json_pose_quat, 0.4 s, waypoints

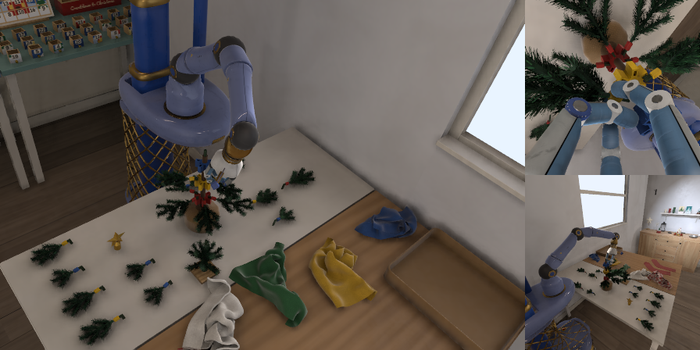R 509 -202 246, -37 0 -93, -93 0 37, 10, tips 0 20 120, 9 1 147, -10 2 148. Base. Camera 1249 -849 1211, -48 55 -68, 67 74 13
{"arm": {"position": [0.509, -0.202, 0.246], "rotation": [0.134, 0.693, -0.696, -0.131], "gripper": 0.010, "thumb": [0.000, 0.020, 0.120], "index": [0.009, 0.001, 0.147], "middle": [-0.010, 0.002, 0.148]}, "base": [0.000, 0.000, 0.000]}

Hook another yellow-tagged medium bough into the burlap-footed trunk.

{"arm": {"position": [0.499, -0.204, 0.232], "rotation": [0.134, 0.677, -0.706, -0.163], "index": [-0.010, -0.002, 0.136], "middle": [0.008, 0.000, 0.139]}}
